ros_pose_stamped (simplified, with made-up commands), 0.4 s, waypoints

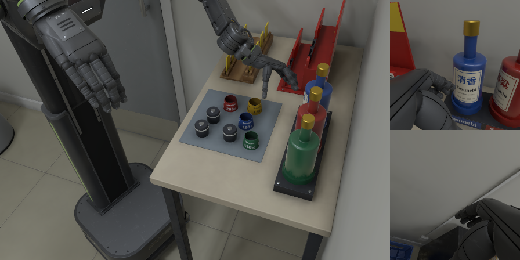R 564 -174 490, 0 0 -100, 100 0 0, 81, tips 13 -10 103, 18 89 104, 3 90 105, -11 90 102, -24 88 86. L 556 347 124, 56 -31 -77, -54 -84 -4, 81, tips 13 8 104, 17 -86 105, 3 -87 105, -10 -87 102, -23 -85 87. Base. Camera 984 -358 823, -53 45 -72, 71 69 -9
right_pose: {position: {x: 0.5639, y: -0.1743, z: 0.4896}, orientation: {x: -0.707, y: -0.707, z: 0.001, w: 0.000}}
right_gripper: {position: 0.0806}
right_thumb: {thumb_x: 0.0125, thumb_y: -0.0104, thumb_z: 0.1033}
right_index: {index_x: 0.0178, index_y: 0.0890, index_z: 0.1043}
right_middle: {middle_x: 0.0033, middle_y: 0.0896, middle_z: 0.1053}
right_ring: {ring_x: -0.0105, ring_y: 0.0899, ring_z: 0.1022}
right_little: {little_x: -0.0237, little_y: 0.0878, little_z: 0.0858}
left_pose: {position: {x: 0.5562, y: 0.3467, z: 0.1237}, orientation: {x: 0.901, y: -0.270, z: 0.332, w: 0.075}}
left_gripper: {position: 0.0806}
left_thumb: {thumb_x: 0.0127, thumb_y: 0.0082, thumb_z: 0.1040}
left_index: {index_x: 0.0174, index_y: -0.0865, index_z: 0.1051}
left_middle: {middle_x: 0.0034, middle_y: -0.0872, middle_z: 0.1055}
left_ring: {ring_x: -0.0104, ring_y: -0.0872, ring_z: 0.1024}
left_little: {little_x: -0.0233, little_y: -0.0851, little_z: 0.0873}
base: {forward: 0.0000, left: 0.0000, turn_left: 0.000}

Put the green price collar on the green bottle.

right_pose: {position: {x: 0.5640, y: -0.1746, z: 0.4897}, orientation: {x: -0.707, y: -0.707, z: 0.001, w: 0.001}}
left_pose: {position: {x: 0.5515, y: 0.2526, z: 0.0865}, orientation: {x: 0.933, y: -0.346, z: 0.100, w: 0.024}}
left_thumb: {thumb_x: 0.0128, thumb_y: 0.0075, thumb_z: 0.1044}
left_index: {index_x: 0.0174, index_y: -0.0864, index_z: 0.1052}
left_middle: {middle_x: 0.0030, middle_y: -0.0867, middle_z: 0.1054}
left_ring: {ring_x: -0.0108, ring_y: -0.0872, ring_z: 0.1023}
left_little: {little_x: -0.0235, little_y: -0.0860, little_z: 0.0867}
base: {forward: -0.0001, left: 0.0001, turn_left: 0.000}
